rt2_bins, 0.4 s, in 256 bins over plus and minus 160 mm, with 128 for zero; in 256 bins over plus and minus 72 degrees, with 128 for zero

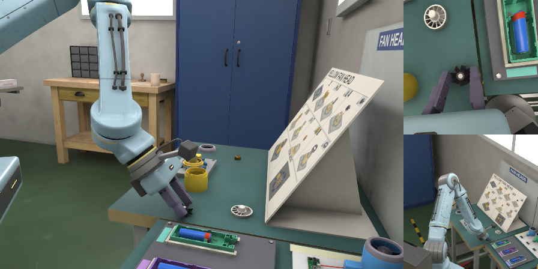R 505 -101 18, 54 -31 -78, -51 -86 0, 34. Base. Camera 378 -584 298, 31 91 -27, 95 -31 3

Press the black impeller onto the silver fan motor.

0 128 129 133 128 128 128 177 128 128 128
